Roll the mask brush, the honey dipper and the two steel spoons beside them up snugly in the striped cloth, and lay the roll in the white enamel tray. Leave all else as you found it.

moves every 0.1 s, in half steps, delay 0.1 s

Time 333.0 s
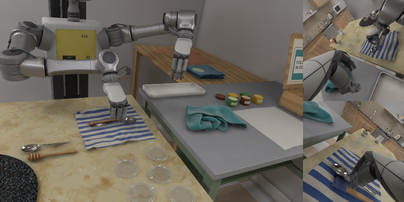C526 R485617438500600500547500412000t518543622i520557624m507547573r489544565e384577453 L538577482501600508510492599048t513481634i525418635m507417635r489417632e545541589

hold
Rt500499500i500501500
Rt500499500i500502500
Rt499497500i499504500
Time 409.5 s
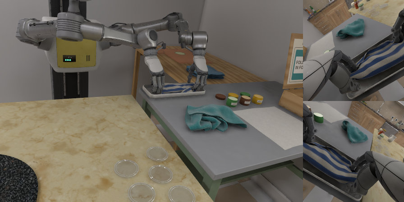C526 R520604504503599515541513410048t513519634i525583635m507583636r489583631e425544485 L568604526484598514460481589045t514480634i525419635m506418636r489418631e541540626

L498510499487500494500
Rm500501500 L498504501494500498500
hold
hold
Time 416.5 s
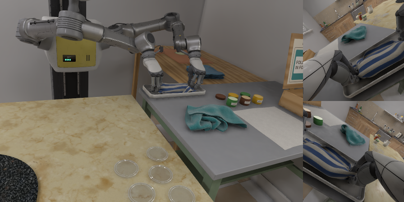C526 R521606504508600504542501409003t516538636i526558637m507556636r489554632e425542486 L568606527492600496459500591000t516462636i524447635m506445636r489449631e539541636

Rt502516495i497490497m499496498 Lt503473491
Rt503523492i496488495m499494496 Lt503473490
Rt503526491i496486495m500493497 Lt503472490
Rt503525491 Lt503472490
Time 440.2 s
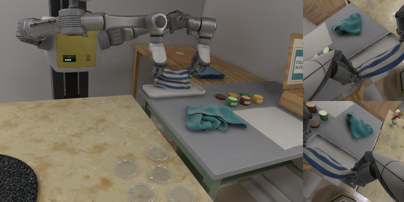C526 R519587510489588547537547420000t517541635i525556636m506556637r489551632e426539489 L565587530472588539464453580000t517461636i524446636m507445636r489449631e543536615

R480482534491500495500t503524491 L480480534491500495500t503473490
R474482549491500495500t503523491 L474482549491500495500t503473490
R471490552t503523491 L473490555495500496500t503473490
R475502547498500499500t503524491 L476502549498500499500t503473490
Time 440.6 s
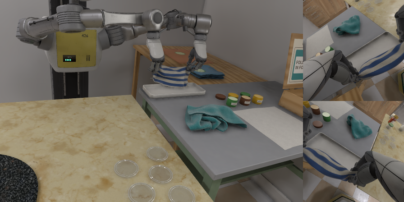C526 R516585517491590542538542417000t517541635i525556636m506556637r489551632e425536488 L562585538475590535463458583000t517461636i524446636m507445636r489449631e541536624

R479510540t503524491 L481510540t503473490
R490518522504498501500t503523491 L490518520503500503500t503473490
R498526501507498504500t503523491 L498524499507500504500t503473490
R509522474509500505500t503523491 L509522475509500505500t503473490
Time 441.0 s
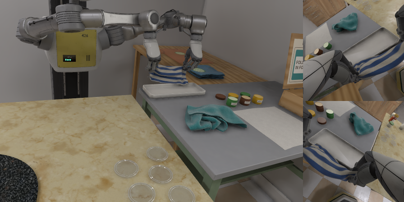C526 R513588523490590543538543418000t517541635i525556636m506556637r489551632e424536487 L559588544474590535463457582000t517461636i524446636m507445636r489449631e539537633

R516512457509500505500t503523491 L516512459508500502500t503473490e517494438
R520506451508500502500t503523491 L520506451508500502500t503473490
R517506453508500502500t503523491 L518504451508500502500t503473490
R519510455506500502500t503524491 L517510455506500502500t503473490
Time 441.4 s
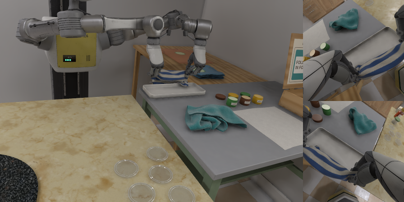C526 R516591515488587548537549421000t517541635i525556636m506556637r489551632e426541487 L563591536472587541464451580000t517461636i524446636m507445636r489449631e542536622

R518514457504500501500t503524491 L516514457504500501500t503473490
R514518462502500501500t503524491 L516518463504500501500t503473490
R511520468t503523491e513512512 L513520466t503473490
R509522474498500499500t503523491e511514511 L510522472499500498500t503473490
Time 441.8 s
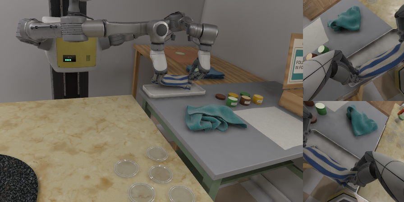C526 R520595506486585551536552423000t517541635i525556636m506556637r489551632e428545488 L567595527470585544465448578000t517461636i524446636m507445636r489449631e544537610

R509522475495500496500t503524491e511516507 L509522475495500496500t503473490
R508522479493500496500t503524491 L508520479493500496500t503473490
R505520481491502495500t503524491 L505518481491500495500t503473490
R504518485491502495500t503523491 L504518485489500495500t503473490
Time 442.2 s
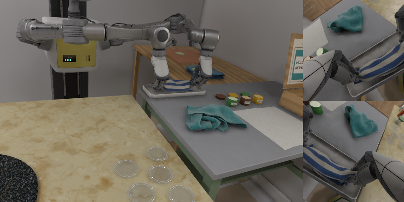C526 R523600501487587548537549421000t517541635i525556636m506556637r489551632e429547489 L569600522472587541464451579000t517461636i524446636m507445636r489449631e545539605

R503516488488500492500t503523491 L503516488487500494500t503473490
R500514494478500490500t503524491 L502514494478500490500t503473490
R499512498471500486500t503524491 L499512498471500486500t503473490
R498506501478500490500t503524491 L497506503476500489500t503473490
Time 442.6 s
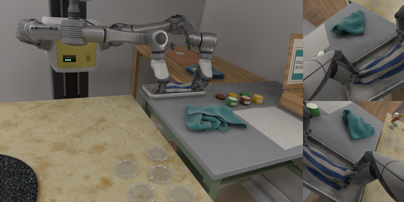C526 R524603498491591540538540417000t517541635i525556636m506556637r489551632e428548487 L570603519476591533462460584000t517461636i524446636m507445636r489449631e545541608

R497502503t503523491 Lt503473490
Rt503523491 L498502499t503473490
Rt503523491 Lt503473490
Rt503523491 Lt503473490
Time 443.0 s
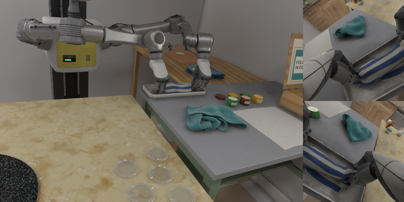C526 R524605498495595531540530413000t517541635i525556636m506556637r489551632e427547486 L570604519480595523461471587000t517461636i524446635m507445636r489449631e545542614

Rt503523491 Lt503473490
Rt503523491 Lt503473490
Rt503523491 Lt503473490
Rt503523491 Lt503473490
Rt503523492 Lt503473490
R498498501497500497500t503523492 Lt503473490
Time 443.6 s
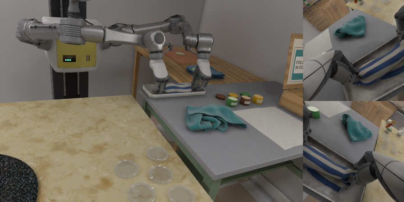C526 R524605498495595531540530413000t517541635i525556636m506556637r489551632e427547486 L570604519480595523461471587000t517461636i524446636m507445636r489449631e545542614

R494498507487500494500t503523491 L496500505491500495500t503473490
R491496512476500489500t503524491 L495500509482500491500t503473490
R489496518469500485500t503524491 L492500514476500489500t503473490
R491496518469500485500t503523491e498480506 L492500512476500489500t503473490
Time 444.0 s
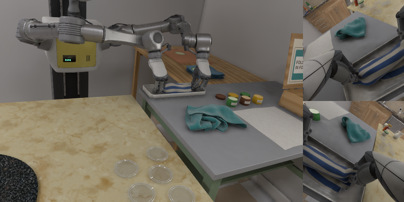C526 R524605499499597522541521411000t517541635i525556636m506556637r489551632e426546485 L570605519483597517460477589000t517461636i524446636m507445636r489449631e544542618

R491498516469500485500t503523491e503480511 L493502511476500489500t503473490
R492498514469500485500t503523491e505482514 L493502511474500489500t503473490
R489500516469500485500t503523491 L494502513474500489500t503473490
R489500516469500485500t502518495i498489496m500493497 L494502513476500489500t503473490
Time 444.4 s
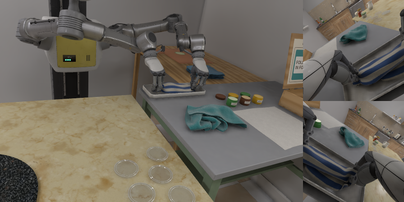C526 R523604501510599500542495409000t517541635i525556636m506556637r489551632e426541487 L570605520491600500459496591000t517460636i524446636m507445636r489449631e542542629

R489502516469500485500t502519493i498487495m500493496 L494502513476500489500t503473490
R491502516470500488500t502521492i497486495m500492496 L493502511476500489500t503473490
R493502511481500493500t503523491i496485494 L494500507t503473490
Rt503523491 L495500503494500498500t503473490
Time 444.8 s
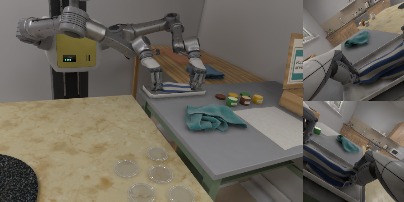C526 R521604504520595478540471413000t517541635i526556636m507556636r489551632e428539490 L569605522498599484459514590000t517460636i524446636m507445636r489449631e538542638

R498500499498500499500t502521493i497488496 Lt503473490
Rt503521493 Lt503473490
Rt502516495i498491497m499495497 Lt503473490
Rt502513496i498491497m499495498 Lt503473490
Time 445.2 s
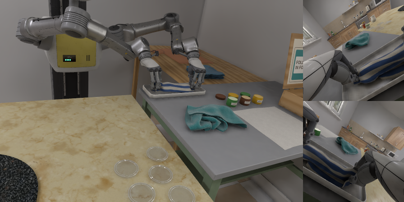C526 R521604504522594475539468414000t517540635i525555636m507555636r489551632e428539491 L569605522499598481460517590000t517460636i524446636m507445636r489449631e538542639

Rt502513496 Lt503473490
Rt502514496 Lt503473490
Rt502514496 Lt503473490
Rt502515496 Lt503473490
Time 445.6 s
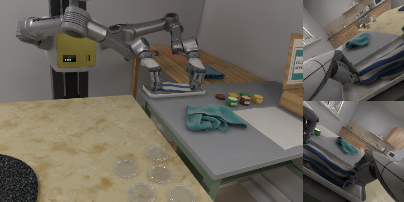C526 R521604504521594475539468414000t517540636i525556636m506555637r489551632e428539491 L569605522499598481460517590000t517460636i524446636m507445636r489449631e538542639

Rt502515496 Lt503473490
Rt502515496 Lt503473490
Rt502515495 Lt503473490
Rt502515495 Lt503473490
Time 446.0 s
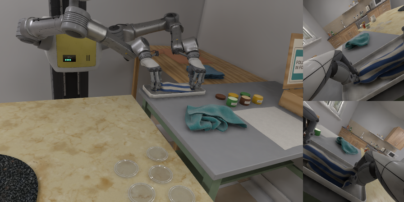C526 R521604504521594475539468414000t517540636i525556636m506555637r489551632e428539491 L569605522499598481460517590000t517460636i524446636m507445636r489449631e538542639

Rt502515495 Lt503473490
Rt502515495 Lt503473490
Rt502515495 Lt503473490
Rt502515495 Lt503473490
Rt502515495i498490496 Lt503473490
Rt502516495m500494497 Lt503473490
Rt502516495 Lt503473490
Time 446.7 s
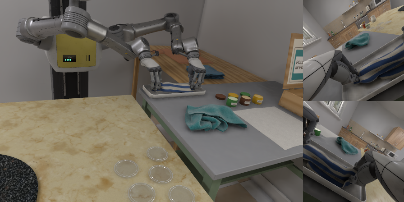C526 R521604504521594475539468414000t517540635i526556636m506555637r489551632e428539491 L569605522499598481460517590000t517460636i524446636m507445636r489449631e538542639

Rt502516495 Lt503473490
Rt502516495 Lt503473490
Rt502514496i497491497m500495497 L498502501t503473490
Rt501510497i498495498m500499498r500504500 Lt502479492i499507497m499504497r500496501
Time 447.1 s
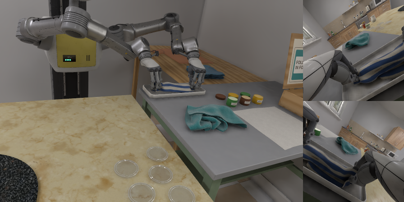C526 R521604504521594475539468414000t517540635i526556636m507555637r489551632e428539491 L569605522499598481460517590000t517460636i524446636m507445636r489449631e538542639

Rt499499498i499506500m500509499r500511500 L497500503t500495497i501494500m499493499r500489501
Rt498487499i500516500m500516499r500520500 Lt498511498i501482500m499484499r500475502
Rt498486499i500519501r500523501 Lt498515499i500481500m499487500r500483500
R496498499i500517499m500513500r500514500 Lt497518499i500483499m500486500r500491499
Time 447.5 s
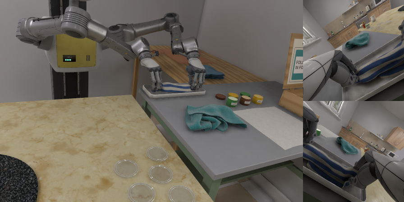C526 R522604504521594475539468414015t516534634i525564637m507567635r489566632e428539491 L569605522499598481460517590012t516463634i525435636m506434635r489431633e538542639

Ri500509498m500507500 Lt499508500i500493499r500496498
Rt500499500i500503499 Lr500496499
Lm500499500
Lt500499500
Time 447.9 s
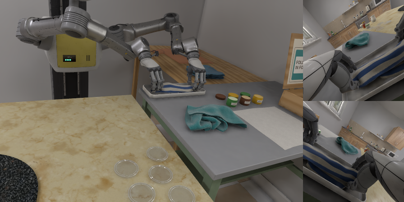C526 R521604504521594475539468414034t514526634i525576635m507576635r489576632e428539491 L569605522499598481460517590035t514475634i525424635m506424635r489424631e538542639

hold
R498496501502500501500
R498496499505500504500 L498496499502500501500
R498494499509500505500 L498496499504500501500
R498494499510500503500 L498496499506500502500
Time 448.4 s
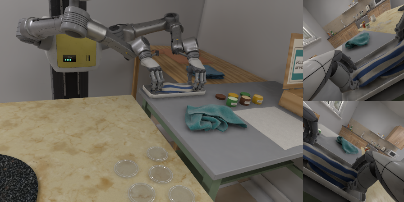C526 R521604504520595476540470413034t514526634i525576636m507576635r489576632e428539491 L569605523499598482459516590034t514474634i525424635m506424635r489424631e538542639

R498492499510500503500 L498494499
R497492497509500505500 L498490499504500501500
R497484497509500505500e496492499 L498482499505500504500
R497476497511500505500e494488498 L500476500507500504500
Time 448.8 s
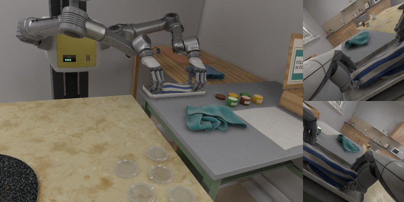C526 R521603504518597483541477412034t514526634i525576636m507576635r489576632e427539489 L569604523497599485459513590034t514474634i525424635m506424635r489424631e538542638

R497464497515500506500e491484495 L502464501509500505500
R495454496519500507500 L502452501513500504500
R493442494522500510500 L503440503517500507500
R489434493526500511500 L505432505519500507500
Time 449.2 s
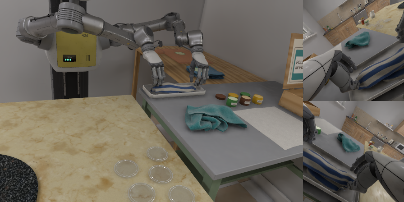C526 R521596503512599495541490409034t514526634i525576636m507576635r489576632e425536488 L570596523494600493459504591034t514474634i525424635m506424635r489424631e539541636

R490428491526500511500 L506426510521500508500
R490430491522500510500 L505426512519500507500
R491440493518500509500 L504438509515500506500
R493452496513500506500 L502452509509500505500e502486478
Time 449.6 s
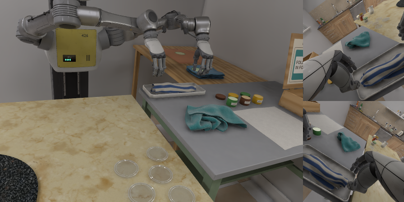C526 R519582502504599512541509409034t514526634i525576636m507576635r489576632e421531486 L571582525488599506459490591034t514474634i525424635m506424635r489424631e540538630

R494470498 L498470506
R496486501502500501500 L497484503502500501500
hold
R498500501
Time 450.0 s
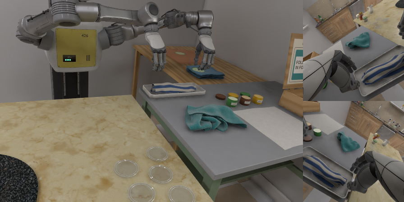C526 R518577502502599517541514410034t514526634i525576636m507576635r489576632e420529487 L571577526486599509459486590034t514474634i525424635m506424635r489424631e540536628

hold
L498498501
hold
hold
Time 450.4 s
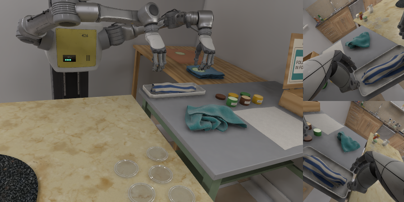C526 R518577502502599517541514410034t514526634i525576636m507576635r489576632e420529487 L571577526486599509459486590034t514474634i525424635m506424635r489424631e540536628

hold
hold
hold
hold
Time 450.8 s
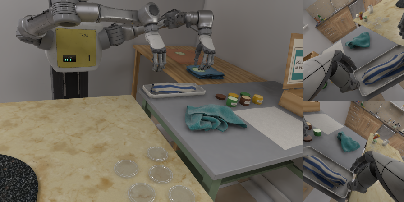C526 R518577502502599517541514410034t514526634i525576636m507576635r489576632e421529487 L571577526486599509459486590034t514474634i525424635m506424635r489424631e540536628

hold
hold
hold
hold
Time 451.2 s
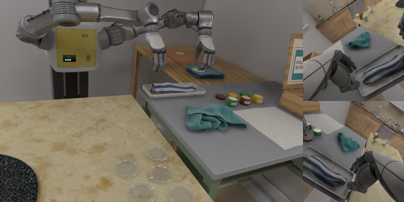C526 R518577502502599517541514410034t514526634i525576636m507576635r489576632e421529487 L571577526486599509459486590034t514474634i525424635m506424635r489424631e540536628

done
